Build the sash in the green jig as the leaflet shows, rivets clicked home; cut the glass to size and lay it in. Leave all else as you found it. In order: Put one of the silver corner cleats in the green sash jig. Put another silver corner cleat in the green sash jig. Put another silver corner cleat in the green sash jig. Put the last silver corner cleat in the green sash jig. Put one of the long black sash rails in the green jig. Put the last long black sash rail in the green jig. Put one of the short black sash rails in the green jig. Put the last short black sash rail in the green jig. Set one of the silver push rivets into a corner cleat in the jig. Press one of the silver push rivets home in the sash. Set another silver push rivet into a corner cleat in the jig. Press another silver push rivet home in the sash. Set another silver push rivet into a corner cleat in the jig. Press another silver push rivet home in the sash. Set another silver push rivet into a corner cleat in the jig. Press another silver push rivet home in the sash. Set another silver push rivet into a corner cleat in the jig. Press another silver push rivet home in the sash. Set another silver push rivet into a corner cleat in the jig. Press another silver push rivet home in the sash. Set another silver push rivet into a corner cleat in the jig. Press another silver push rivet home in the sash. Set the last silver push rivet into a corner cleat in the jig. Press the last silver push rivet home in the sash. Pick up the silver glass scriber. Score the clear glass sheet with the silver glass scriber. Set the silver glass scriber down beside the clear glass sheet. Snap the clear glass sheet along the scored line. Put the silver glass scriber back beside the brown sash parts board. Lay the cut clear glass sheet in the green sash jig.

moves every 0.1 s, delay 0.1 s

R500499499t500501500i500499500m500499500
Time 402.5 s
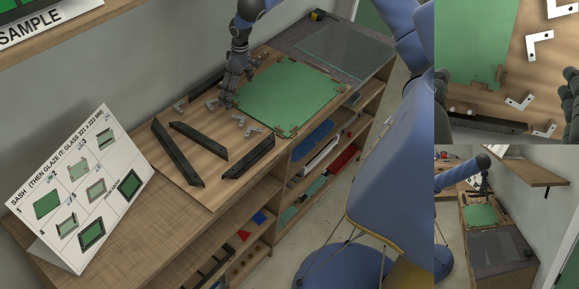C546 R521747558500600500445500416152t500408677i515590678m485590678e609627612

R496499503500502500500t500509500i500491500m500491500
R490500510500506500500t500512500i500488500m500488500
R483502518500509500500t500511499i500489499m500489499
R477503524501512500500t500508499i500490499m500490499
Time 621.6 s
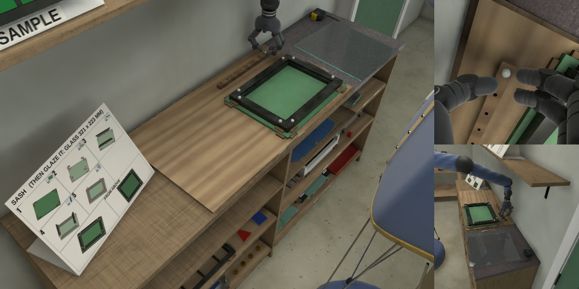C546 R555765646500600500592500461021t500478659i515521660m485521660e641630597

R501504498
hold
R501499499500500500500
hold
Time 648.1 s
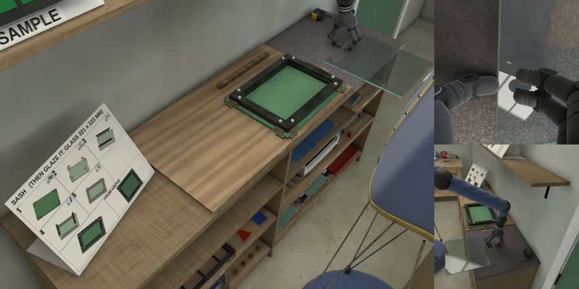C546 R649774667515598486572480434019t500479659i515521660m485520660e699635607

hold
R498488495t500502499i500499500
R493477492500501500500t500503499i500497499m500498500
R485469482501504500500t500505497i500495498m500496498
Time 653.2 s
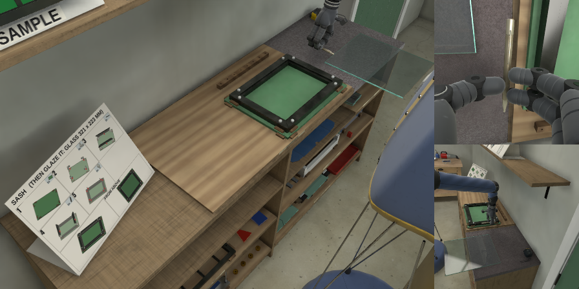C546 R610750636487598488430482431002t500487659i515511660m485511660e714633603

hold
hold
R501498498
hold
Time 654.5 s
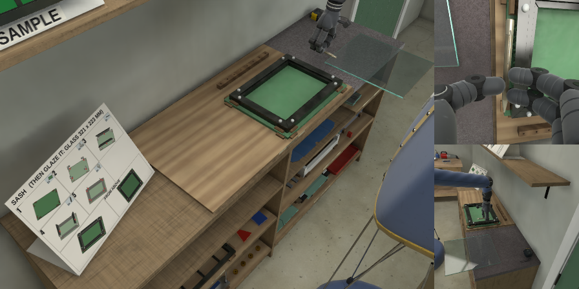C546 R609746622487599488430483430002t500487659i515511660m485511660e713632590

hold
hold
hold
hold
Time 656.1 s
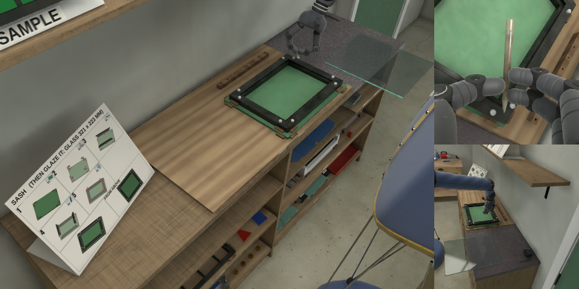C546 R578743613456584469412465532002t500487659i515511660m485511660e709636592

R464493488473530502500m500494498
R466494493472527504500
R472497507472520508500
R479499521473514513500
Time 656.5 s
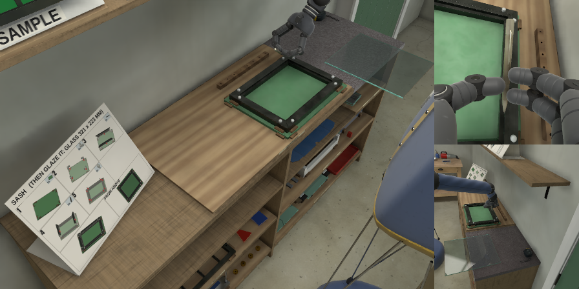C546 R562740609438568460436486575002t500487659i515511660m485511661e706641592

R490501530479508516500
R498502533486503517500e486520501
R502502535490502517500
R502502533493501516500
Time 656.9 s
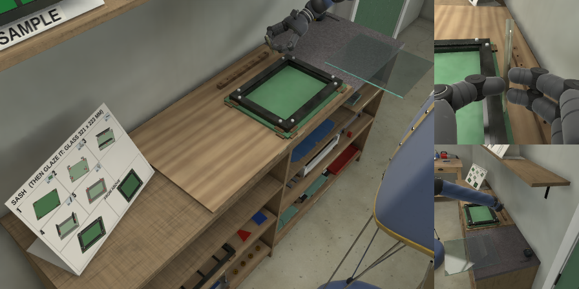C546 R557740623423540450444496583002t500487658i515511660m485511661e700650593

R503504530494500516500
R502503529494500515500e475546496
R502508528494501514500e472551493
R498515525496501512500e466557490
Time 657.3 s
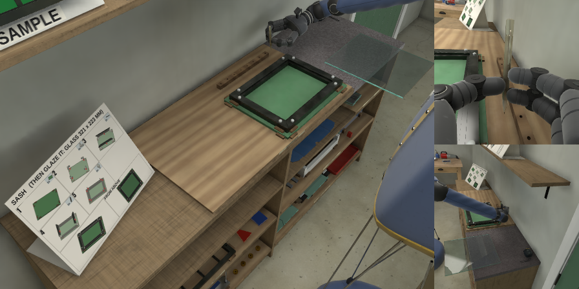C546 R558742637417518447445493583002t500487658i515511660m485511661e691666592

R496520519497501508500
R496516510
R497509503
R499503499500501501500
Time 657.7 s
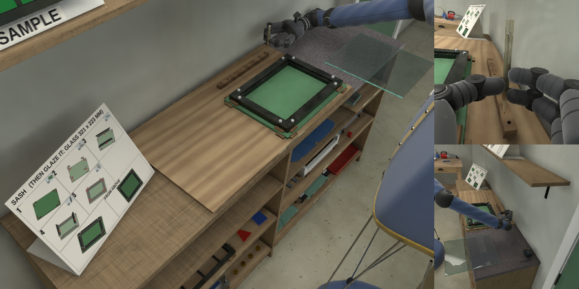C546 R557749645416508447446491584002t500487658i515511660m485511661e682679589

hold
hold
hold
hold
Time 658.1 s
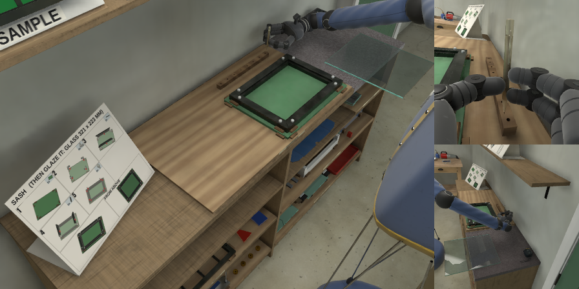C546 R556750645415508447447491584002t500487659i515511660m485511661e682680589

R499497503
R498498506
R498500504
R498502499
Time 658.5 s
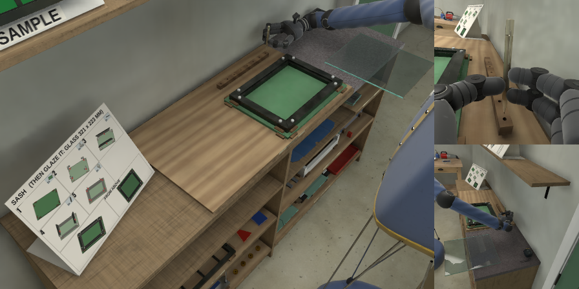C546 R556750647415508447447491584002t500487659i515511660m485511661e679681589

R499503498
R499503497
R498502496
R498503497
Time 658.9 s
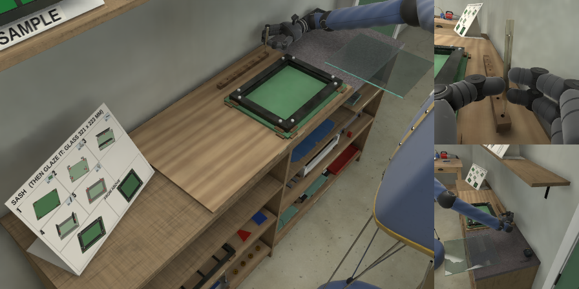C546 R555752647415508447447491584002t500487659i515511660m485511661e677682588

R500504498
R502505499
R502507500
R502508499
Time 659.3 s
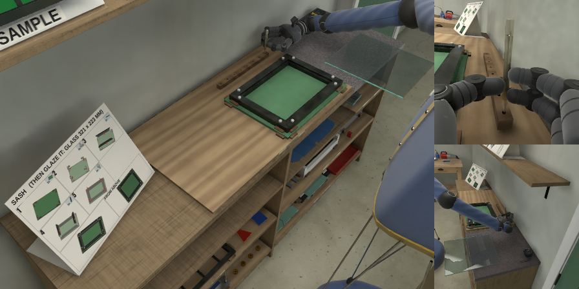C546 R555755646415508447447491584002t500487659i515511660m485511661e676684588

R502505499
hold
hold
hold
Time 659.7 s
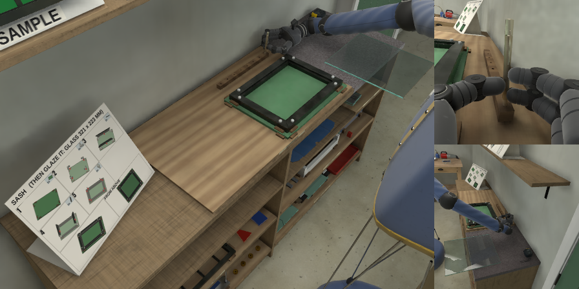C546 R555758647415507447447491584002t500487659i515511660m485511661e674686587

Rt500505497i500496499m500497499
Rt500499500i500499500m500499500
Rt500498500i500502500m500502500
Rt500497500i500503500m500503500
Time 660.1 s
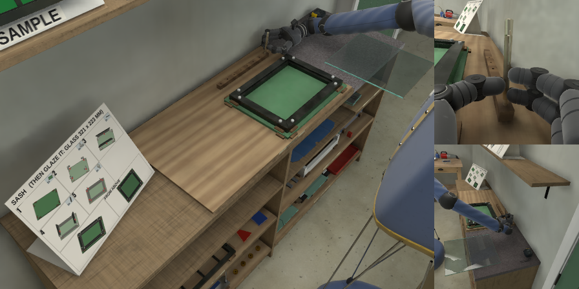C546 R555758647415508447447491584002t500487659i515511661m485511662e674686587

Rt500496500i500505500m500505500
Rt500492500i500509500m500509499
Rt500492500i500509500m500509499
hold
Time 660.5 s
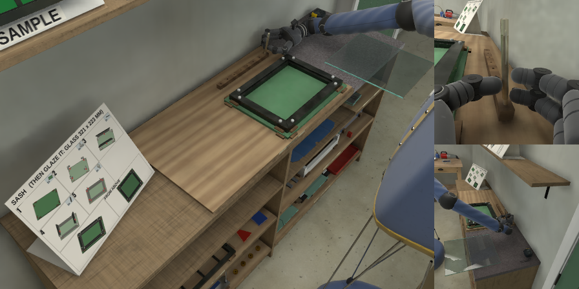C546 R555758647415508447447491584016t500480659i515518660m485518661e674686587

hold
hold
hold
hold
R499497498502500498500
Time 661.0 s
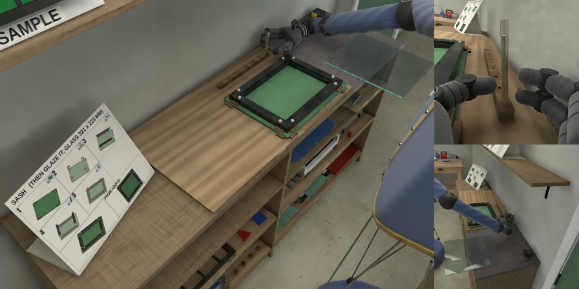C546 R555758647415508447447491584024t500476659i515522661m485523661e674686587

R498497497506500493500
R498497498509501489500
R499497498510502487500
R499498497510502486500
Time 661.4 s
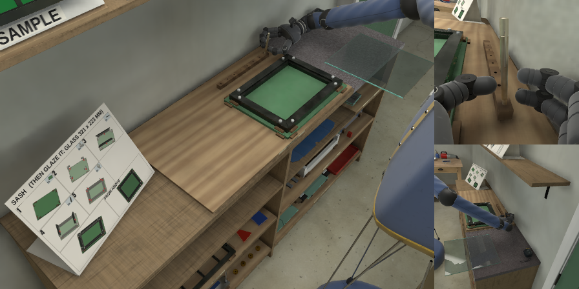C546 R554758646417522449446490584024t500476659i515522661m485523661e677676591

R499499497511502485500e503462510
R499499498511502484500
R500499498512502483500e497470508
R500498499513502482500e496473505
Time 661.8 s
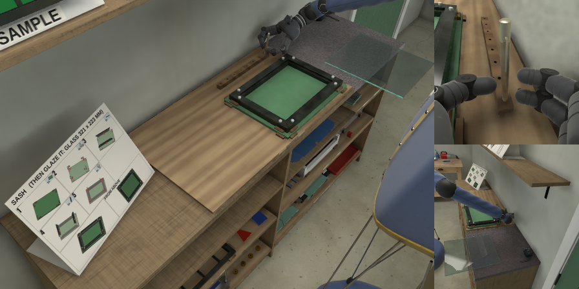C546 R554760646423550459448488584024t500476659i515522661m485523661e682655596

R500498497514502478500e491477505
R500498498515502476500
R501499498516502475500
R501498499516503474500
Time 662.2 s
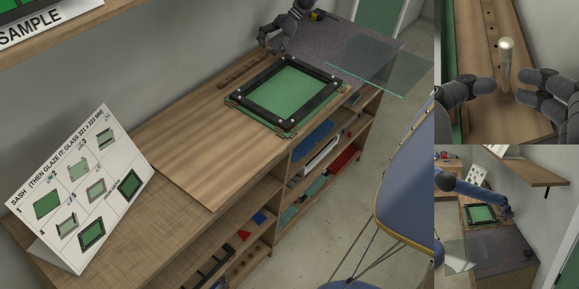C546 R555761646443579476447487584024t500476659i515522661m485523661e680644598

R500499499516503474500
R499500500516503475500
R499500500515504476500
R499500499514504477500
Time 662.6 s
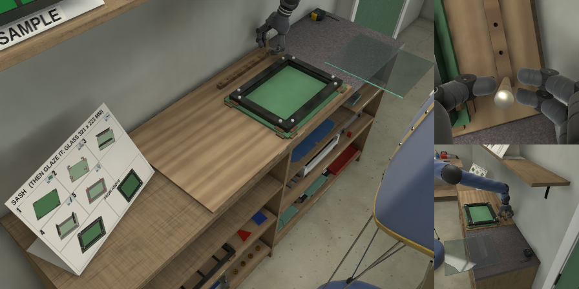C546 R556762648471595496447488584024t500476659i515522661m485523661e671638599

R498500498513503481500
R498500498510502485500e457495497
R499500498507501490500
R498499499504501494500
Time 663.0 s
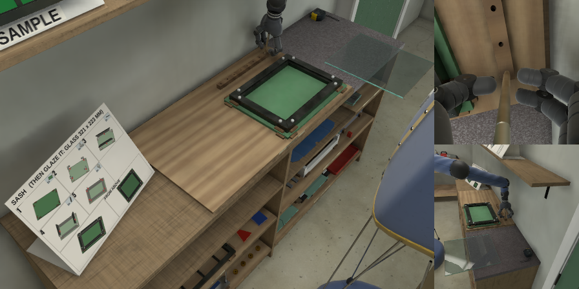C546 R557763648497599513446487583024t500476659i515522661m485523661e652634599

hold
R499499498
hold
hold
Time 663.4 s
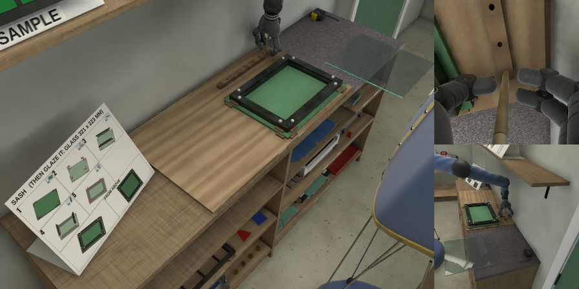C546 R557763648499599514447488584024t500476659i515522661m485523661e649634598

R500501498500500502500
R500504499500500503500
R502505499500500504500
R501504498500500504500
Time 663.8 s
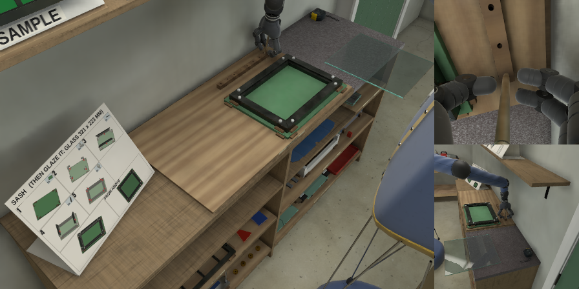C546 R556765648496599514447486584024t500476659i515522661m485523661e652635599

R501502498
hold
hold
hold
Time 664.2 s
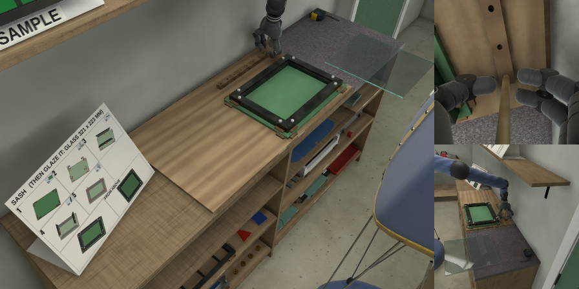C546 R556765648494599514447485584024t500476659i515522661m485523661e653635599

hold
hold
hold
hold
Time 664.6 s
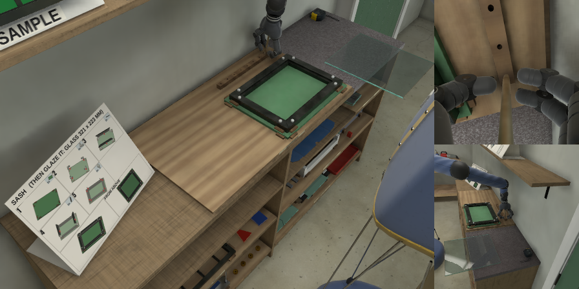C546 R556766648494599514447485584024t500476659i515522661m485523661e654635599

hold
hold
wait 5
R502500499
hold
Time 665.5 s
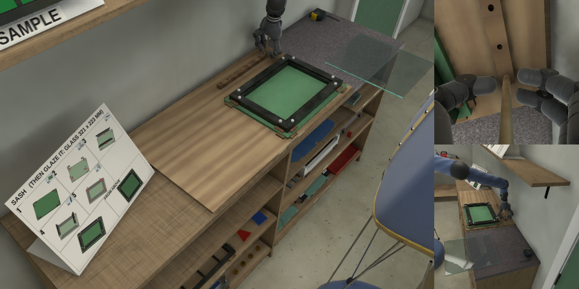C546 R556766648494599514447485584024t500476659i515522661m485523661e654635599

R502500499
R502501499
hold
hold
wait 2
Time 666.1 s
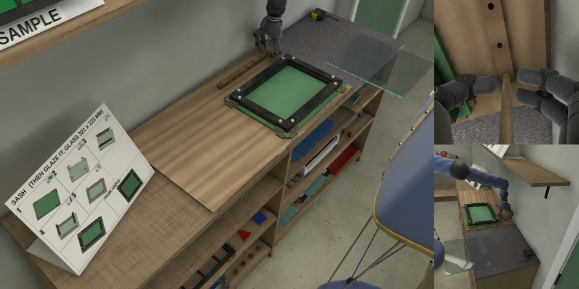C546 R557766648494599514447485584024t500476659i515522661m485523661e654635599

hold
hold
hold
hold
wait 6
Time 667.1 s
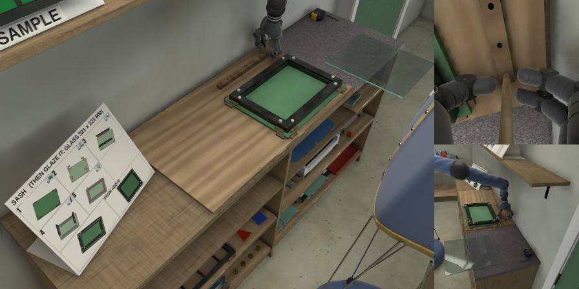C546 R557766649494599514447485584024t500476659i515522661m485523661e654635599

hold
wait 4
Rt500505500i500496500m500496500
Rt500507500i500494500m500494500
hold
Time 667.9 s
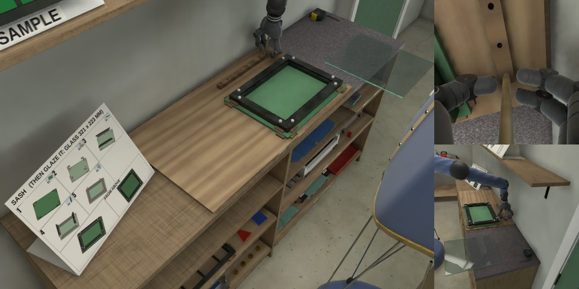C546 R557766649494599514447485584018t500480659i515519661m485520661e654635599

Rt500504500i500494500m500494500
Ri500494500m500494500
Rt500503500i500494500m500494500
Rt500503500i500494500m500494500
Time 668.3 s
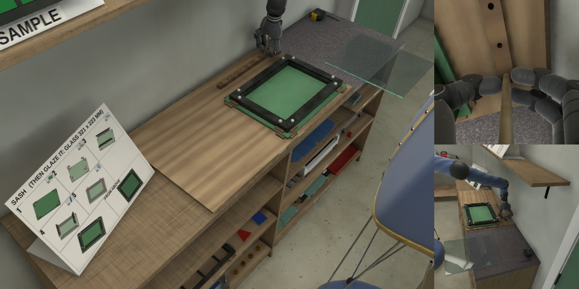C546 R557766649494599514447485584007t500484659i515512661m485513661e654635599

Rt500504500i500494500m500494500
Rt500501499i500499499
Rt500505496i500494496m500496497
Rt500512491i500489492m500492493
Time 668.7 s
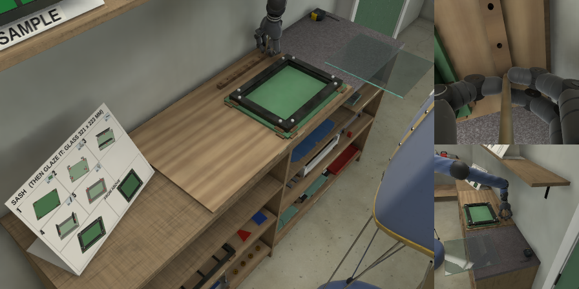C546 R557766649494599514447485584000t500486658i515510661m485507660e654635599

Rt500518487i500483489m500487490
Rt500517488m500490493
Rt500518488i500481489m500492497
hold
Rt500519488i500480489
Ri500479488m500493496
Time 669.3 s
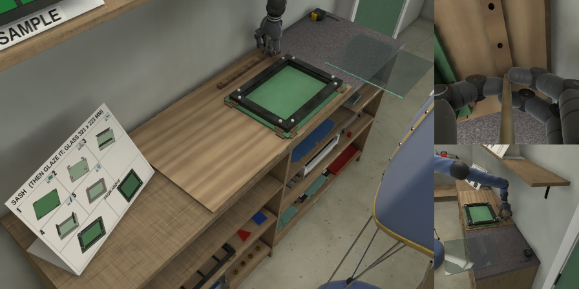C546 R557766648494599514447485584000t500488658i515511661m485499656e654635599

R501501499
R501497499
R502492498
R504483497t500519487i500478487m500492495
R508474497t500518488e509490501
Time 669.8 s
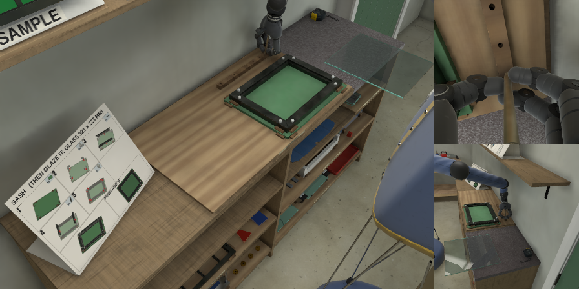C546 R557763648494599514447485584000t500488659i515511662m485499656e656634599

R516465498t500515491i500480489m500495497e517485501
R526460500500499500500t500517489i500479487m500494496e527485502
R536464501499497498500t500515490i500481488m500495496e530487499
R542473502497494496500t500517489i500479487m500494496e528489499
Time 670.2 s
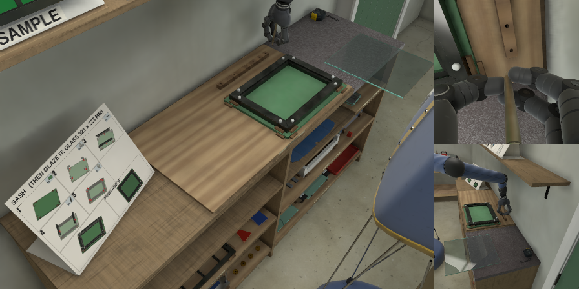C546 R568747648494599514446485583000t500489659i515511662m485499657e669626599

R547485501495490495500t500518487i500478485m500492494
R550493500493487494500t500519487i500477485
R552500495493487494500i500476485m500491494
R551501491494489495500
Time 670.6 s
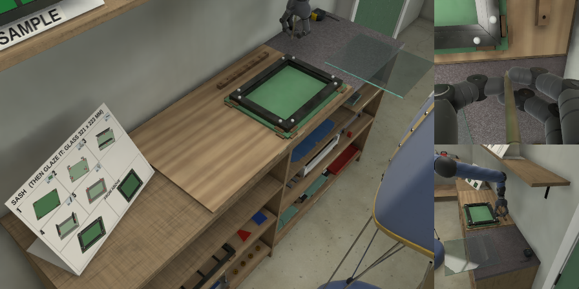C546 R587744648498600506433494574000t500489659i515511662m485499657e680625598

R550502485496493497500e534502495
R548503479498496498500e538502492
R547505475t500518488i500477486m500492495e541505490
R546506473t500516490i500479487m500494496e544511488
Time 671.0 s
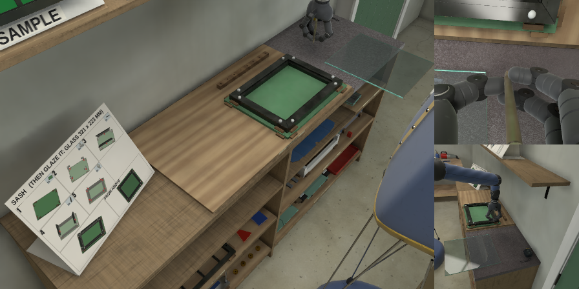C546 R611747639501600502426500567000t500489659i515511663m485499657e703627594

R546504474t500518488i500477485m500493494e544508485
R546506474t500516490i500479487m500494496
R545506473t500513492i500481488m500496497
R545505473t500510494i500483490m500498499
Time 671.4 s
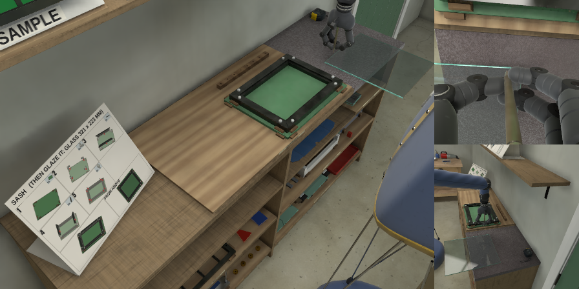C546 R629749629502600502426500567000t500489659i515511663m485499657e719629588

R545506474
R542510475t500509495i500484491m500499499
R530517482
R516523490i500484490e506504495
